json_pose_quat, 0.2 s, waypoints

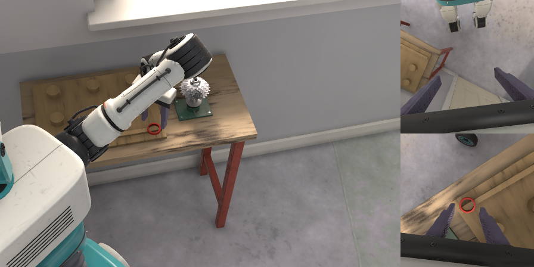R 128 -579 74, 0 0 -100, 98 22 0, 58. L 371 -37 394, 0 0 -100, 0 100 0, 128. Camera -546 210 1403, 32 -51 -80, -79 -61 7
{"right": {"position": [0.128, -0.579, 0.074], "rotation": [0.001, 0.626, 0.779, -0.001], "gripper": 0.058}, "left": {"position": [0.371, -0.037, 0.394], "rotation": [0.000, 0.000, 1.000, 0.000], "gripper": 0.128}}

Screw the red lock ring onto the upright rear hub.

{"right": {"position": [0.129, -0.579, 0.062]}}
